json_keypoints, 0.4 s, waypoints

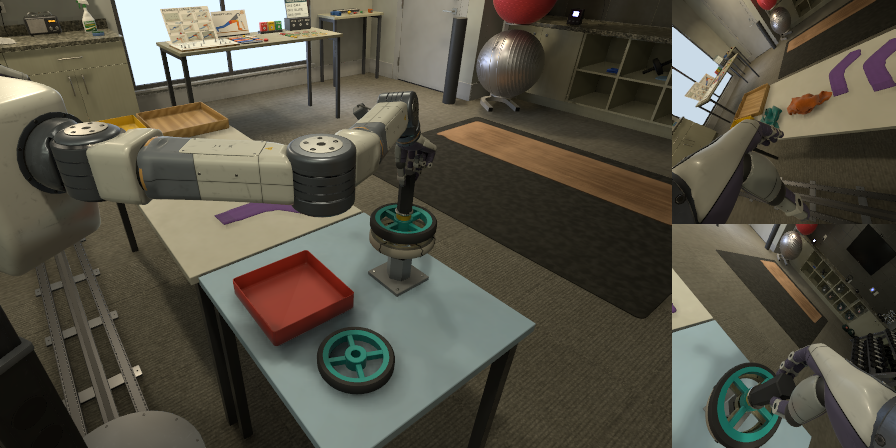R 591 -574 307, 0 0 -100, 98 -21 0, 27, tips 16 26 124, 24 68 125, 6 68 124, -10 41 57, -22 41 52. L 403 477 397, 0 0 -100, -100 0 0, 96, tips 15 12 123, 21 -106 124, 4 -106 125, -13 -107 122, -28 -104 102. Base. Camera -328 -791 765, 77 34 -54, 40 -92 0
{"right": {"points": [591.5, -574.5, 426.9, 568.4, -569.4, 306.9, 614.4, -579.4, 306.9], "thumb": [15.6, 25.9, 123.8], "index": [23.8, 68.0, 124.7], "middle": [5.5, 68.0, 124.5], "ring": [-9.6, 40.8, 57.3], "little": [-21.6, 40.8, 51.5]}, "left": {"points": [403.3, 476.6, 517.2, 345.4, 476.6, 397.2, 461.4, 476.5, 397.3], "thumb": [15.0, 12.0, 123.1], "index": [21.1, -105.6, 124.2], "middle": [4.0, -106.2, 125.3], "ring": [-12.6, -106.9, 121.5], "little": [-28.2, -104.4, 102.2]}, "base": [0.0, 0.0, 0.000]}

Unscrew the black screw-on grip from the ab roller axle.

{"right": {"points": [592.6, -575.3, 426.8, 577.8, -582.4, 306.8, 606.9, -568.2, 306.8], "thumb": [14.8, 43.3, 118.8], "index": [22.6, 58.4, 122.2], "middle": [5.5, 59.5, 121.5], "ring": [-10.1, 41.7, 56.4], "little": [-21.3, 40.9, 51.3]}, "left": {"points": [404.0, 476.8, 516.9, 346.0, 476.9, 396.9, 462.0, 476.8, 396.9]}}
